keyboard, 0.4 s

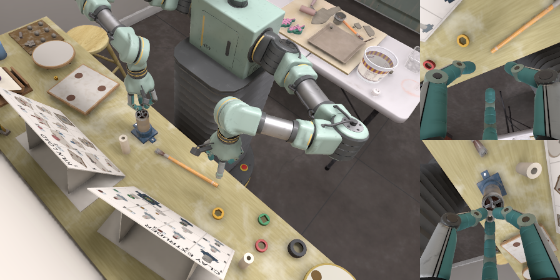R -153 816 680, 1 100 0, -99 1 16, 10, tips 0 -13 146, 12 6 147, -11 6 146. L 112 794 449, 0 100 0, -79 0 62, 52, tips 0 34 147, 29 -17 147, -30 -17 147. Base. Camera 989, 8 83 56, 99 -10 0

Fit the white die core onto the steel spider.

R> a1 x10 L> x1
